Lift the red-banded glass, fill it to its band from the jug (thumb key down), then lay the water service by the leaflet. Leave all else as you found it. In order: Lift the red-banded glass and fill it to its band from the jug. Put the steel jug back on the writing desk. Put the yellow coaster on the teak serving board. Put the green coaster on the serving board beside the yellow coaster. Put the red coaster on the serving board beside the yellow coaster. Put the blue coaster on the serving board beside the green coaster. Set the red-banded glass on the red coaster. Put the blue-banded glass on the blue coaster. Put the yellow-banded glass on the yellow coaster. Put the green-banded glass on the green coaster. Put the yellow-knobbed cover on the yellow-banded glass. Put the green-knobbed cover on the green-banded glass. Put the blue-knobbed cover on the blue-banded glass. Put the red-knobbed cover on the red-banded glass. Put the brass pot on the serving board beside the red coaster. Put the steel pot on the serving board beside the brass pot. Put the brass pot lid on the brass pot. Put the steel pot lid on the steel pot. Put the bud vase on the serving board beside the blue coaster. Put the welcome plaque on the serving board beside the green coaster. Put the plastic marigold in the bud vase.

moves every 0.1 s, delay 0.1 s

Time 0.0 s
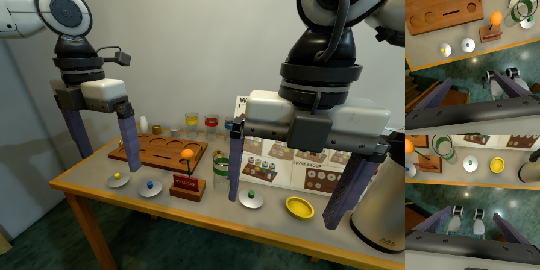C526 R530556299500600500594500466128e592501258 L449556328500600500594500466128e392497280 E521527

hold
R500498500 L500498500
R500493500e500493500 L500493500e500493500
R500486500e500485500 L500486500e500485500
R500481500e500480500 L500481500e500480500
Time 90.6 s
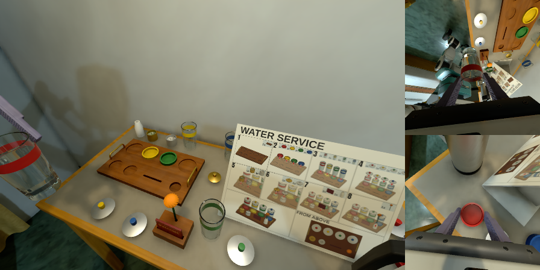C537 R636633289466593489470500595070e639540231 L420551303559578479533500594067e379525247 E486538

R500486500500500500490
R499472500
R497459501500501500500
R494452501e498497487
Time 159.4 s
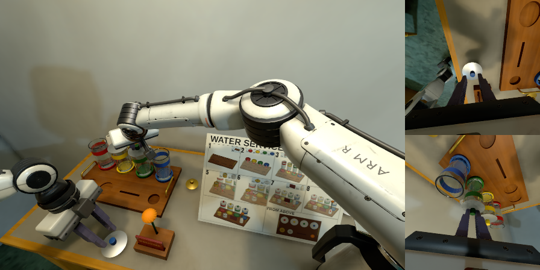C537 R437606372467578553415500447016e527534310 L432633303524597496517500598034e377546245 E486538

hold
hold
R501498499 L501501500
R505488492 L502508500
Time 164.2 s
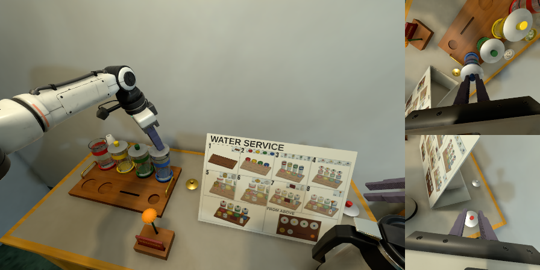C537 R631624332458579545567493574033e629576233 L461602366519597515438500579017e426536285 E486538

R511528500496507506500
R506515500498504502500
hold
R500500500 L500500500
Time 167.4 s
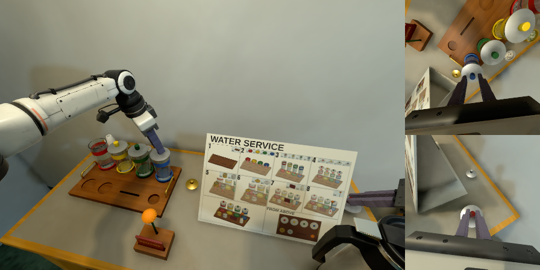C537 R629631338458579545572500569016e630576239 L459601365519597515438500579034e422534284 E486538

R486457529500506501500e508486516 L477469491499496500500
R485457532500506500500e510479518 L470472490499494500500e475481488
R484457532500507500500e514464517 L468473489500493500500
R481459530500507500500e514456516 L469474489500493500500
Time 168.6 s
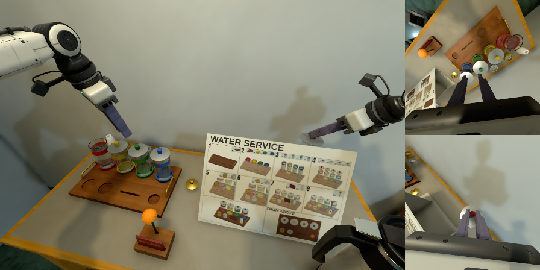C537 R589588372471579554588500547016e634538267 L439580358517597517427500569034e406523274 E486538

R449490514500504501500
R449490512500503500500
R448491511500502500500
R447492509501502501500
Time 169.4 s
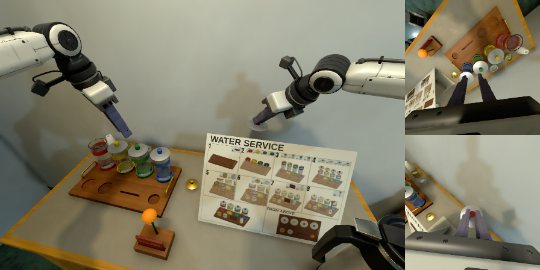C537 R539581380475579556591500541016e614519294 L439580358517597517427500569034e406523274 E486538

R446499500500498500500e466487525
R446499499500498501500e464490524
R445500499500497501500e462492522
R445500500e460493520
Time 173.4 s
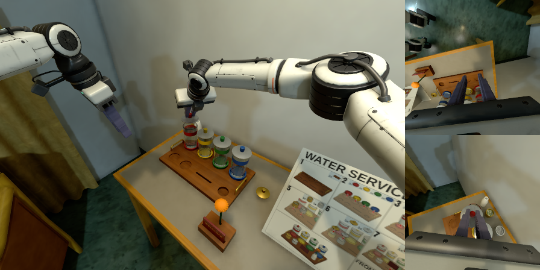C537 R485595408480580557595500532016e549531317 L439580358517597517427500569034e406523274 E486538

R497518517502503500500
R499509509
hold
R501500500500500500500
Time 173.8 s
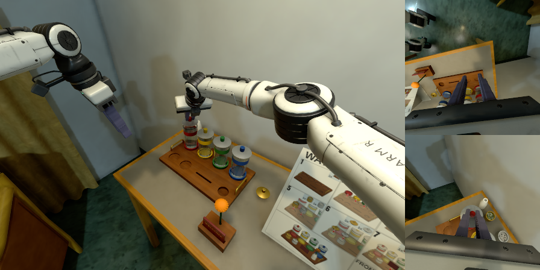C537 R484601414483579559596500528016e543537316 L439580358517597517427500569034e406523274 E486538

R500500500
hold
hold
R500503500
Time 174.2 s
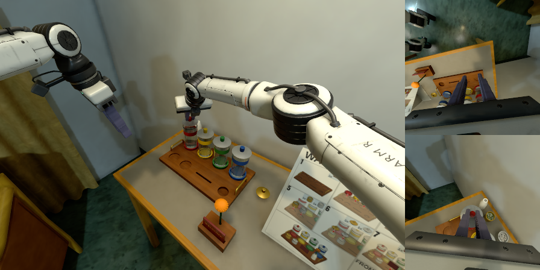C537 R484601414483579559596500528016e542538316 L439580358517597517427500569034e406523274 E486538

R500507500
R500508500
R500508500
R500508500
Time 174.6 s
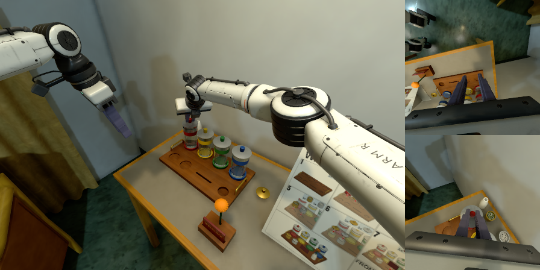C537 R484605414483579559596500528016e542539316 L439580358517597517427500569034e406523274 E486538

R500507500
R500504500
hold
hold
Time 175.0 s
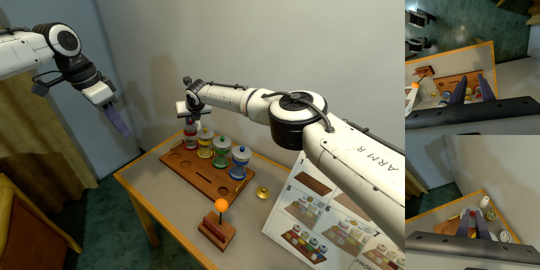C537 R484606414483579559596500528016e542541316 L439580358517597517427500569034e406523274 E486538

R500501499500500500517
hold
R500501500
hold
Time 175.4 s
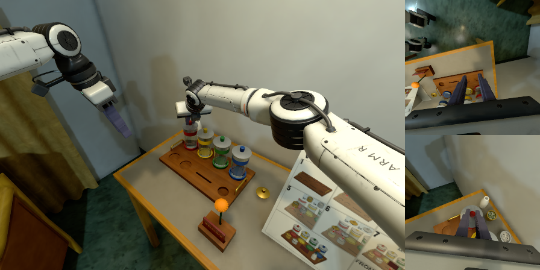C537 R484606414482579559596500528016e542541316 L439580358517597517427500569034e406523274 E486538

hold
hold
R501493496
R503481487
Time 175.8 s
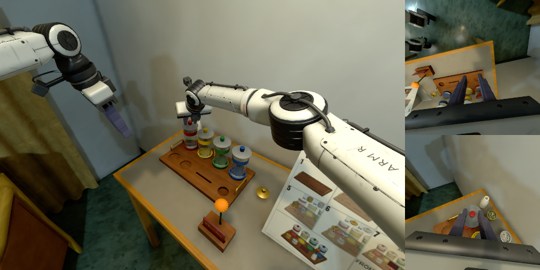C537 R484606413482579559596500529033e543539316 L439580358517597517427500569034e406523274 E486538

R510473480500499500500e535466504
R517471475500497500500e543463501
R527474473499493500500e553468497
R537480473499489500500
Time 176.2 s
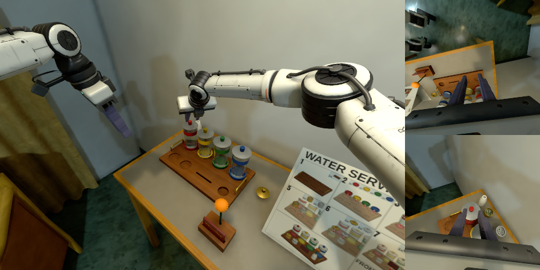C537 R492594403479578559594500534033e563524317 L439580358517597517427500569034e406523274 E486538

R542484473499487500500
R544485472499487500500
R544484472499487500497
R543484473499486500497e555499475
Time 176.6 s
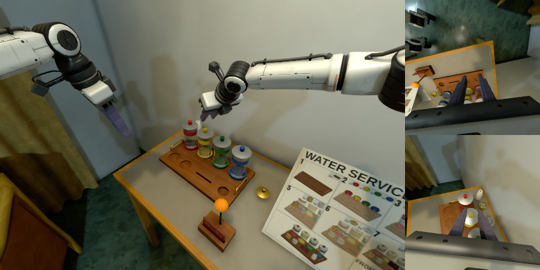C537 R511587391469578554586500551033e591520310 L439580358517597517427500569034e406523274 E486538

R543485473499486500500e551501471
R544485473499486500500
R544485473499487499500
R545485473499487499500
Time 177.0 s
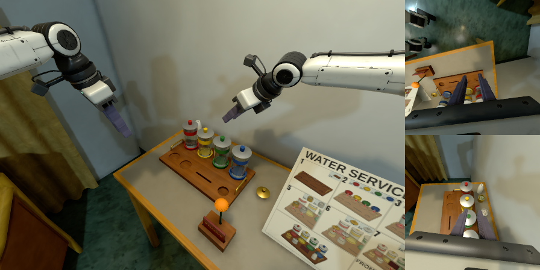C537 R530580379459579546574500567030e612522297 L439580358517597517427500569034e406523274 E486538

R545484473499486500500
R544485472500486500500
R544485472500486500500
R544484473499486500500
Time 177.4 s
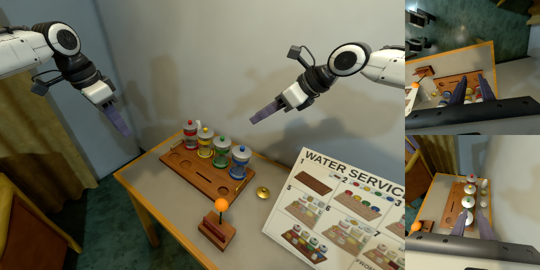C537 R547574369451579538561499579030e627529282 L439580358517597517427500569034e406523274 E486538

R540486476499488500500
R532490481499491500500
R520493488500494499500
R508497495500497499500
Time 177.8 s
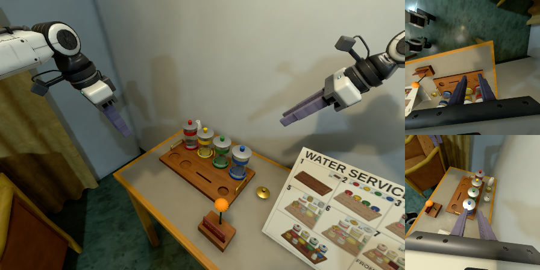C537 R564568359446579529547500588030e631533273 L439580358517597517427500569034e406523274 E486538

R502499499
hold
hold
B500500496
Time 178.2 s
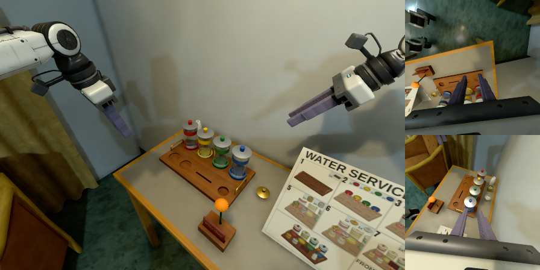C537 R564568359446579528546500589030e632533273 L439580358517597517427500569034e406523274 E486538

B500500484
B500500467
R502500500 L502500500 B500500452
R503500500 L503500500 B500500441
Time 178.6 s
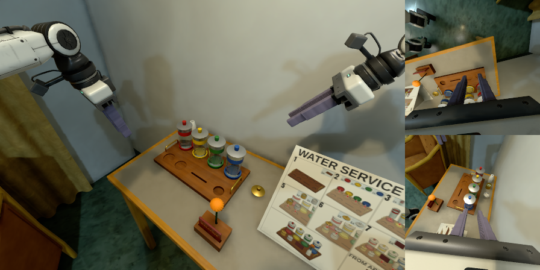C537 R564568359446579528546500589030e633533271 L439580358517597517427500569034e408523277 E486538

B500500436
B500500435
B500500440
B500500449
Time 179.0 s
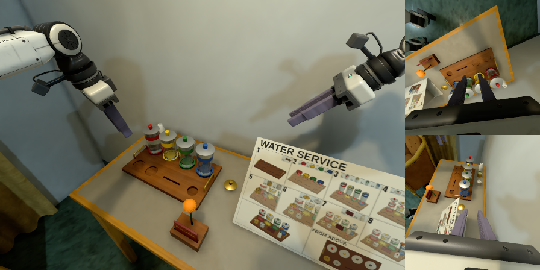C537 R565568359446579529546500589030e632533273 L439580358517597517427500569034e406523275 E486538

B500500463
B500500479
R498500500 L498500500
R497500500
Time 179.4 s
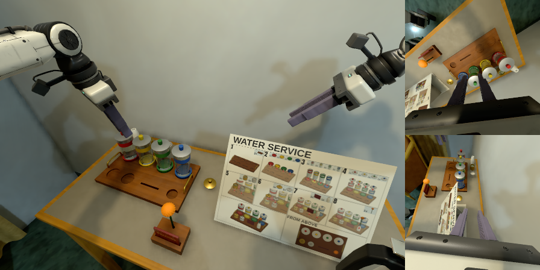C537 R565568359446579529546500589030e631533273 L439580358516597517427500569034e406523275 E486538

L498500500
hold
hold
hold
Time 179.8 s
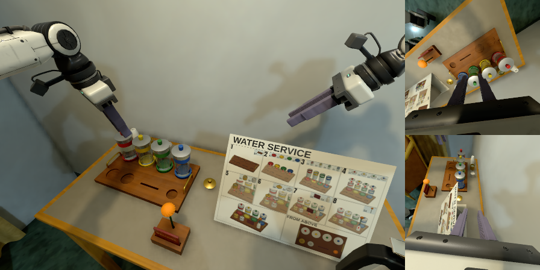C537 R564568359446579528546500589030e631533273 L439580358517597517427500569034e406523274 E486538

hold
R513502496500497499500
R528504491499494499500
R538506488498493499500
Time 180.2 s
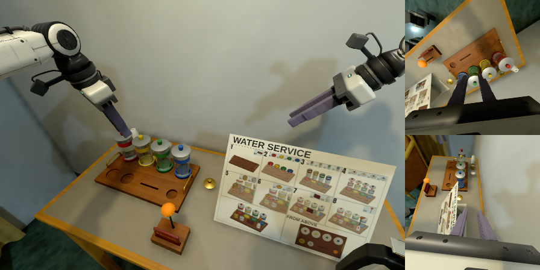C537 R568568358446580527543499590030e633534272 L439580358517597517427500569034e406523274 E486538

R543508487498492498500
R544512487499492498500
R542516488499492499500
R540522489499493499500
